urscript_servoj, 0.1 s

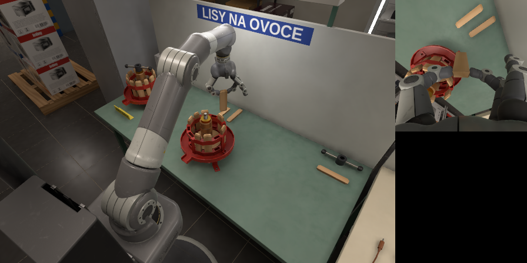R joints 1 45 11 62 -34 87 32, 748 52 253, 1 0 -100, 66 -75 1, 32, tips 0 -29 158, 30 102 173, 0 26 160, -30 101 173. Torso joints 726. Base. Camera -100 -361 926, 59 41 -70, 51 -86 -7
servoj([0.0233, 0.7770, 0.1873, 1.0846, -0.5853, 1.5216, 0.5517])
rq_move(202)
set_thumb([0.000, -0.029, 0.158])
set_index([0.030, 0.102, 0.173])
set_middle([0.000, 0.026, 0.160])
set_ring([-0.030, 0.101, 0.173])
set_torso([0.726])
set_base([0.000, 0.000, 0.0000])

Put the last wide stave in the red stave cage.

servoj([0.0307, 0.6977, 0.2705, 1.1271, -0.6465, 1.5912, 0.2791])
rq_move(227)
set_thumb([0.000, -0.025, 0.157])
set_index([0.030, 0.100, 0.174])
set_middle([0.000, 0.020, 0.157])
set_ring([-0.030, 0.098, 0.174])
set_torso([0.724])
set_base([0.000, 0.000, 0.0001])
